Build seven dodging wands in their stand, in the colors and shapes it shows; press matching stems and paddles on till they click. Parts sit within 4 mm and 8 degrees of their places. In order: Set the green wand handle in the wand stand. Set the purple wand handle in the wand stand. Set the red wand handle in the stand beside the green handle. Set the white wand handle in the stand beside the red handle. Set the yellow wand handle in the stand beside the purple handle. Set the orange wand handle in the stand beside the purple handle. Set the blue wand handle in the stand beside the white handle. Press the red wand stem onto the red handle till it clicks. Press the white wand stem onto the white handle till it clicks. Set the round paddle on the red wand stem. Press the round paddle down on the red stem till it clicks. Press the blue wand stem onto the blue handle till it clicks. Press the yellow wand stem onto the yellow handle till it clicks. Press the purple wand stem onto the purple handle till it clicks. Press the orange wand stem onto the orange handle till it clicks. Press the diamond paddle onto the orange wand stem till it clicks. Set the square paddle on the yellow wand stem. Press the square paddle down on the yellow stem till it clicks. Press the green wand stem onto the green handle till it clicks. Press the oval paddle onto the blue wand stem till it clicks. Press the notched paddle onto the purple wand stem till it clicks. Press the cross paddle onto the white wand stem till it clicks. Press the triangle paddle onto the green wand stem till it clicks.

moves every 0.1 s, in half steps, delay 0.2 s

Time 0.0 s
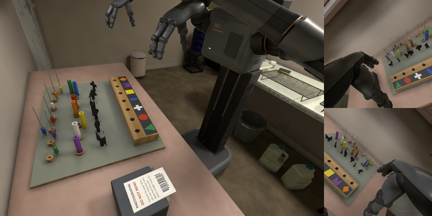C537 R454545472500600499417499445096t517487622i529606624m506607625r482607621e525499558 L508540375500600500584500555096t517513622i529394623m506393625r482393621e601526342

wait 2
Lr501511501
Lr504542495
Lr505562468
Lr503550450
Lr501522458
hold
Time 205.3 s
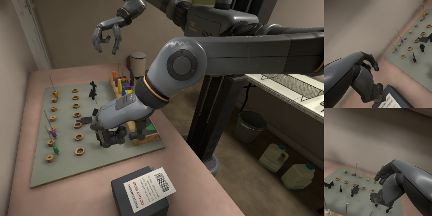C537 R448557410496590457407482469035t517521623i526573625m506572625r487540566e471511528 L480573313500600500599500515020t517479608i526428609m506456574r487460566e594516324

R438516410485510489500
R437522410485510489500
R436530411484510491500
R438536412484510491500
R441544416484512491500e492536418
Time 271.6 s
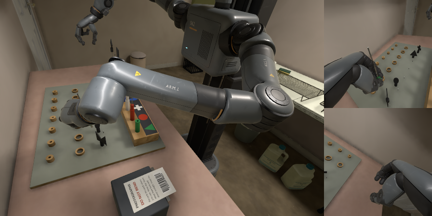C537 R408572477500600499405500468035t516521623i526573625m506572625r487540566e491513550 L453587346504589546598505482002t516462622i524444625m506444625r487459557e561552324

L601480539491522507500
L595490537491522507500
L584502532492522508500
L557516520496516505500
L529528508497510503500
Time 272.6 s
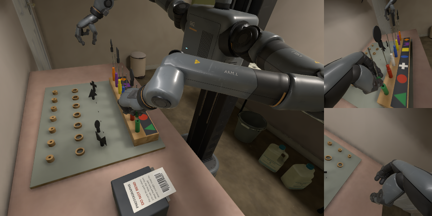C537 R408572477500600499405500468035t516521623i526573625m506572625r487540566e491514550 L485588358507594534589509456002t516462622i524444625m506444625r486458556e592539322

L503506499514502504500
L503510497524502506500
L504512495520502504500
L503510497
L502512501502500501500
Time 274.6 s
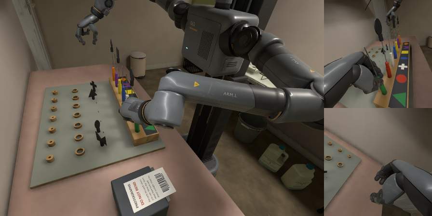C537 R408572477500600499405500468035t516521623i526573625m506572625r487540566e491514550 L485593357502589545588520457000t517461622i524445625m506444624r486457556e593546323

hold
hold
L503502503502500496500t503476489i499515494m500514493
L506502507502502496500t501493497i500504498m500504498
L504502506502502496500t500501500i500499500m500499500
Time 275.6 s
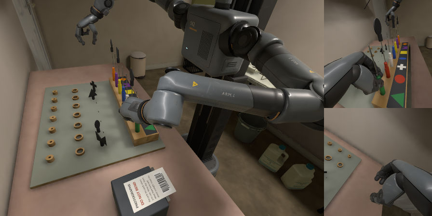C537 R408572477500600499405500468035t516521623i526573625m506572625r487540566e491514550 L486594358504589546588518456006t518464622i524442625m506441624r486457556e592547323

Lt499508501i501492500m500493500r500503507
L499494497t500504501i500497500m500498500r500502506
L489474480498500499500t500503501i500498500m500498500r500500504
L473454467494500498500r500500503
L444444478481504494500
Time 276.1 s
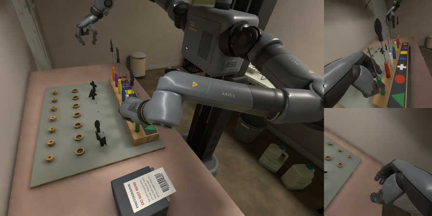C537 R408572477500600499405500468035t516521623i526573625m506572625r487540566e491514550 L486593358505589546588518456025t517474623i525432625m506432624r487460564e592547323

L418448499469510491500
L398466524463510490500
L392492538463510490500
L398520545462510492500
L412542543462510492500
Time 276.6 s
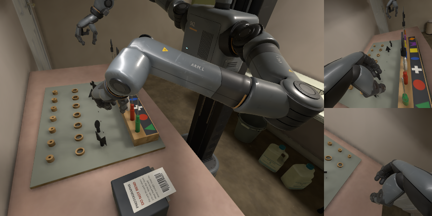C537 R408572477500600500405500468035t516521623i526573625m506572625r487540566e491514550 L466582356513596524586501449029t517476624i526431625m506431624r487460566e572547321

L432562536461510494500
L456574527465510496500e436506531
L478568515475506498500
L494550504485504500500
L502528501
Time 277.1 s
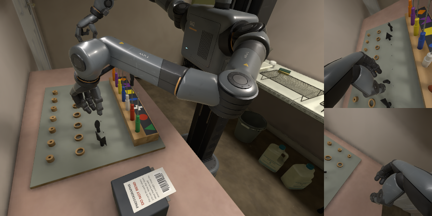C537 R408572477500600499405500468035t516521623i526573625m506572625r487540566e491513550 L448596364521597490580477444029t517476624i526431625m506430624r487460566e543548330

L502510501
L500502500500500500500
hold
hold
L502514501500502500500t500495500i500504500m500503500
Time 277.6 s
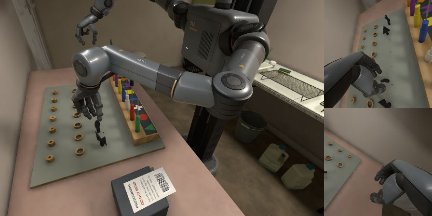C537 R408572477500600499405500468035t516521623i526573625m506572625r487540566e491513550 L447601364521597485579474445029t517476624i526431625m506431624r487460566e541550332

L503528499t500494500i500505500m500505500
L503532499500504500500t500494500i499505500m500505500
L501528498t500495500i499505500m500505500
L500524500t500495500i499505500m500505500
L502518501500502500500t500495500i499506500m500505500
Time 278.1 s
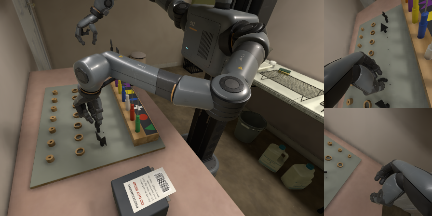C537 R408572477500600499405500468035t516521623i526573625m506572625r487540566e491513550 L448606364521597485578474443018t517470624i525436625m506436624r487460566e541552332

L502510501t500495500i499506500m500505500
Lt500495500i499506500m500505500
Lt500495500i499506500m500505500
Lt500495500m500505500
Lt501492497i500505498m500503498
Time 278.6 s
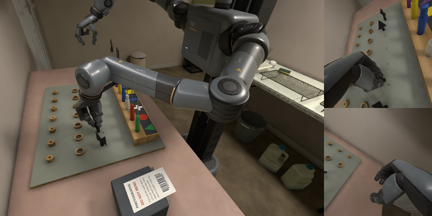C537 R408572477500600499405500468035t516521623i526573625m506572625r487540566e491513550 L448609364521597484577474442002t517463624i524444625m506443625r487460566e541554333

Lt503477490i499512494m500509494r500500498
Lt505465481i498519491m500515491r500500497
Lt506463478i498522489m500518489r500500497
Lt506464479m500518490r500500497
Lr500500497
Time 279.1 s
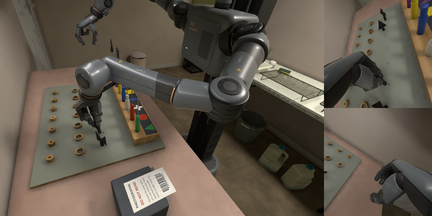C537 R408572477500600499405500468035t516521623i526573625m506572625r487540566e491513550 L448609364521597484577474442000t516459623i524446625m506445624r487460564e541554333

L500494500r500500497
L500470500
L500444500t507465480r500499497
L501424503501496503500
L502414505503488503500
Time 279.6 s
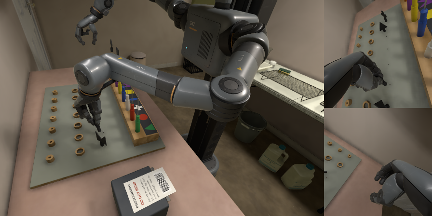C537 R408572477500600499405500468035t516521623i526573625m506572625r487540566e491513550 L448605364521597484577474442000t516458623i524446625m506445624r487460560e541553332

L509420515507478505500r500499498
L515432526508470508500
L518440534507466509500e522482485
L518442538505464509500e519478486
L519444541505466509500
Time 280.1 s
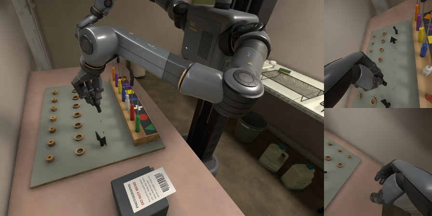C537 R408572477500600499405500468035t516521623i526573625m506572625r487540566e491513550 L450585368518598492588480457000t516458623i524446625m506445624r487458557e544547329

L520446544505466509500
L522448544504466511500
L524450545504466511500
L523448547504466511500
L521450546502466510500
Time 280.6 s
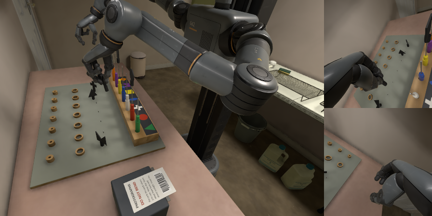C537 R408572477500600499405500468035t516521623i526573625m506572625r487540566e491514550 L455570380510600501599491487000t516458623i524446625m506445624r487458556e548542326

L522452549501464509500
L524454552501464509500
L524458552500466511500
L524460552500466511500
L522470549498466510500i498523488r500499500
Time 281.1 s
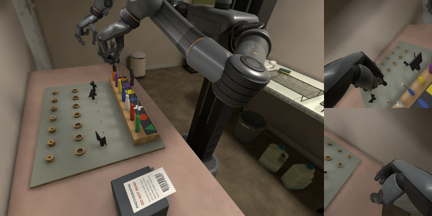C537 R408572477500600499405500468035t516521623i526573625m506572625r487540566e491514550 L461557393499600504598500520000t516458623i524446625m506445624r487458556e543538328

L520482544499470508500
L513504530498480506500
L506520516498488504500
L502518505
hold
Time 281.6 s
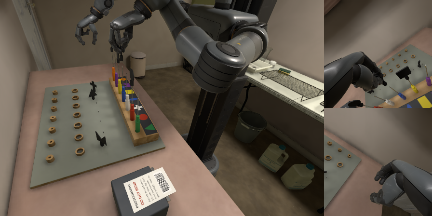C537 R408572477500600499405500468035t516521623i526573625m506572625r487540566e491514550 L466553404490600500590509544000t516458623i524446625m506445624r486457556e532535335

hold
L502500501
hold
L500504500
L500510500498502499500
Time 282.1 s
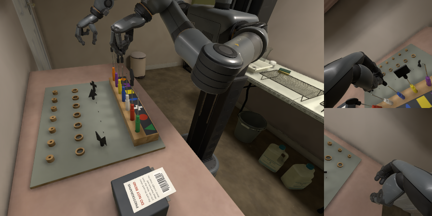C537 R408572477500600499405500468035t516521623i526573625m506572625r487540566e491514550 L466555405490599500589509545000t516458623i524446625m506445624r486457556e531536336

L502512501497502501500
L502512501497502501500
L502512501
L500512500
L500510500
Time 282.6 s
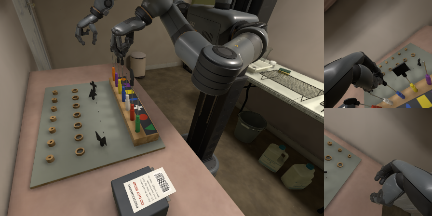C537 R408572477500600499405500468035t516521623i526573625m506572625r487540566e491514550 L466557405490599499590510543000t516458623i524446625m506445624r486457556e531537336

L500510500
L500512500
L500512500e503498497
L500510500
L500510500
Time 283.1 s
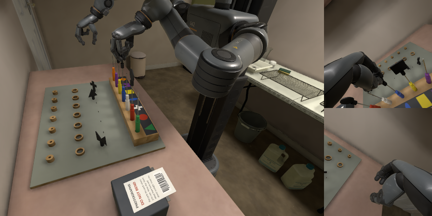C537 R408572477500600499405500468035t516521623i526573625m506572625r487540566e491514550 L466561405490599499590510543000t516458623i524446625m506445624r486457556e532538335

L500512500
L502516501
L501520498t508466480i498524488m500518489
L499524497
L499528497
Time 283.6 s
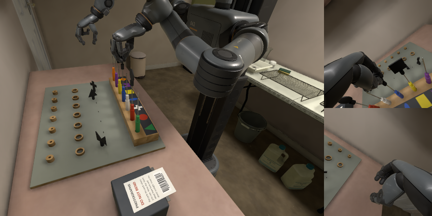C537 R408571477500600499405499468035t516521623i526573625m506572625r487540566e491513550 L466562405489599499590511543000t516458623i524446625m506446624r486457556e532538335

L501532498t506464479i498522489m500517490
L496502498501500498500
L497500497
hold
hold
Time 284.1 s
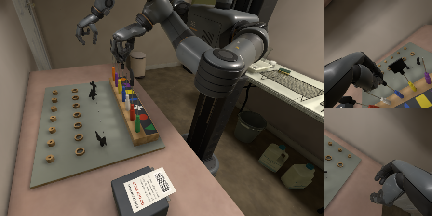C537 R408572477500600499405500468035t516521623i526573625m506572625r487540566e491513550 L466561405488599499590511543000t516458622i524446625m506446624r486457556e532538335

hold
L502504501
hold
L500504500499500497500t504477489i499513494m500511494
L500502500498500495500t501496499i500502499m500502499
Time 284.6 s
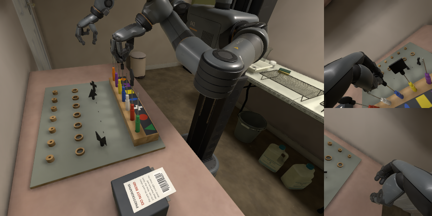C537 R408571477500600499405500468035t516521623i526573625m506572625r487540566e491514550 L466562405488599499589511543000t516458622i524446625m506446624r486457556e532539335

Lt500501500i500499500m500499500
Lt500501500i500499500m500499500
Lt500501500i500499500m500499500
L500500500t500502500i500498500m500498500
Lt500508500i501492500m500492500r500501503
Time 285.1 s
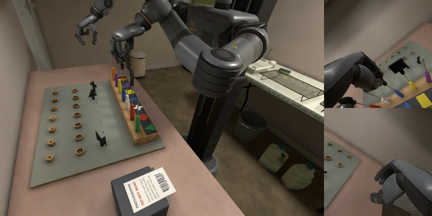C537 R408572477500600499405500468035t516521623i526573625m506572625r487540566e491514550 L466562405491600498590509543001t516461623i524444625m506443624r486457556e532538336

Lt500509500i501493499r500501505
Lt500506500i500496499m500496500r500501505
Li500499500r500501505
L501484498t501505500i500495500m500496500r500501505
L501454498t501510500i501491500m500491500r500501504e495472502
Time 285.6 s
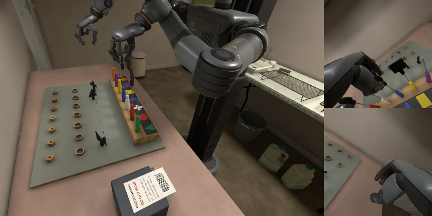C537 R408572477500600499405500468035t516521623i526573625m506572625r487540566e491513550 L466562405491600498590509543016t516469623i525437624m506436624r487458562e532538336

L496442474e515448485
Re501494498 L489456434e547456466
L483482403e569484456
L482508390501498498500e574506455
L480526389502496496500e567516466
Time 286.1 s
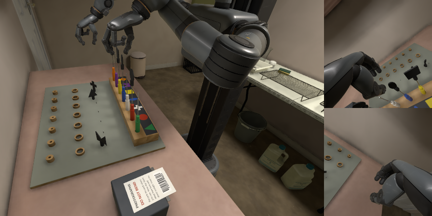C537 R408572477500600499405500468035t516521623i526573625m506572625r487540566e491513550 L464552396491600498590509543035t517479623i526428624m506427624r487460566e536530332

L480540395502496494500e559528475
L480552404505492489500e541526485
Re499506502 L480562409509486484500e525518491
L480572415511482479500e512518497
L483584423513480475500e499524502
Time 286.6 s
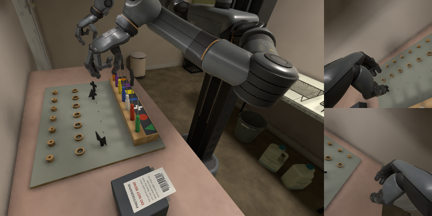C537 R408571477500600499405499468035t516521623i526573625m506572625r487540566e491512550 L459561367498600502588501548035t517479623i526428624m506427624r487460566e553535324

L485592435515478476500e489526506
L488600447517478477500e483528508
L491600461517478477500
L494596473518478477500
L496584485517482481500
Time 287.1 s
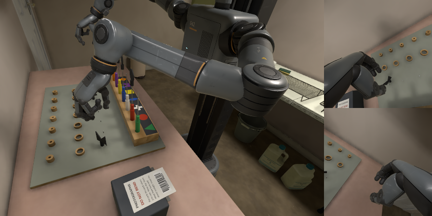C537 R408572477500600499405500468035t516521623i526573625m506572625r487540566e491514550 L455586350519597518574474562035t517479623i526428624m506427624r487460566e552541325

L499562493509490489500
L501538498504494495500
L500514500
hold
hold
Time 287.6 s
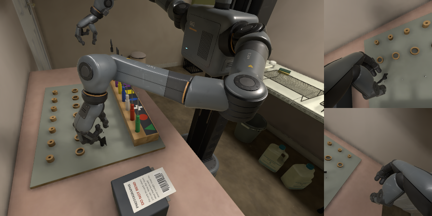C537 R408572477500600499405500468035t516521623i526573625m506572625r487540566e491514550 L455603347528591531562459567035t517479623i526428624m506427624r487460566e547549328

L500500500
L500508500t500496500i500504500m500504500
L500522500500502500500
L500530500i500504500m500504500
L501532498t500497500i500504500m500504500
L501526498i500504500m500504500
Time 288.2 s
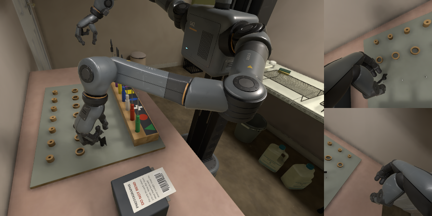C537 R408572477500600499405500468035t516521623i526573625m506572625r487540566e491514550 L455605347528591530563459566030t517476623i526431624m506430624r487460566e547550328

L500520500t500498500i500504500m500504500
L500512500t500498500i500504500m500504500
L500506500t500497500i500504500m500504500
Li500504500m500504500
Lt500497500i500504500m500504500
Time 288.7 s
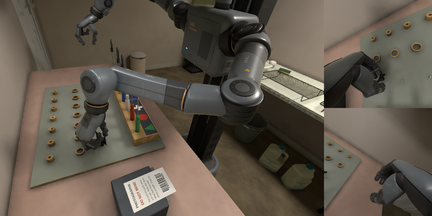C537 R408572477500600499405500468035t516521623i526573625m506572625r487540566e491514550 L455611347528591530563459566021t517473623i525436624m506436624r487460566e547552329

Lt500497500i500505500m500504500
Li500505500m500504500
Lt500497500i500505500m500505500
Lt500497500i500505500m500505500
Lt500497501m500505500
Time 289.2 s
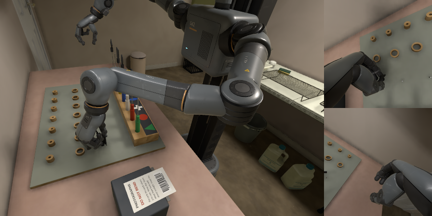C537 R408572477500600499405500468035t516521623i526573625m506572625r487540566e491514550 L455612347528591530563459566010t517469623i524443625m506443624r487460566e547553329

Lt500497501
Lt500494498i500504498m500503498
Lt502479491i499511495m500509494r500500498
Lt504468484i499517492m500515491r500500497
L500484500t505465481i498519490m500516490r500500497
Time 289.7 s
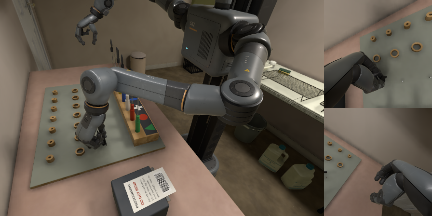C537 R408572477500600499405500468035t516521623i526573625m506572625r487540566e491514550 L455612347528591530563459566001t517465624i524448624m506448624r487460566e547553329

L500454500i498520490r500500497
L500426500i498521490r500500497e497464492
L500406500m500516490r500500497
L499394502497504501500r500500497
L500392504494508504500
